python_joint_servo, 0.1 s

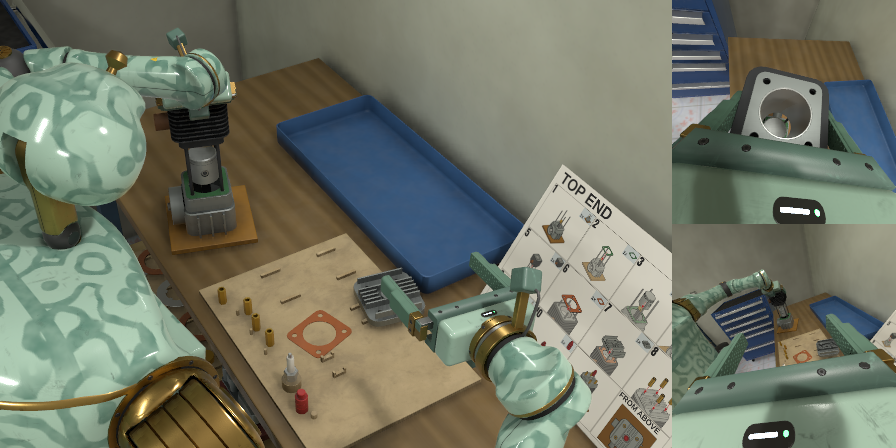R joints 25 51 5 122 -76 73 -57, 424 -199 389, 24 97 -7, 97 -24 -9, 110. L joints 97 67 -90 112 87 -129 -31, 516 479 268, 35 68 -64, 89 -45 0, 102. Torso joints 311. Base. Camera -153 -722 1109, 49 60 -64, 77 -64 -1
right.servo_j([0.442, 0.888, 0.093, 2.131, -1.335, 1.273, -0.990])
right.gripper.move(0.110)
left.servo_j([1.701, 1.177, -1.577, 1.962, 1.523, -2.257, -0.540])
left.gripper.move(0.102)
torso.move(0.311)
base.move(0.000, 0.000, 0.000)

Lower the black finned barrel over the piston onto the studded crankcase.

right.servo_j([0.437, 0.888, 0.099, 2.132, -1.333, 1.275, -0.993])
left.servo_j([1.704, 1.175, -1.577, 1.967, 1.532, -2.272, -0.529])
left.gripper.move(0.091)
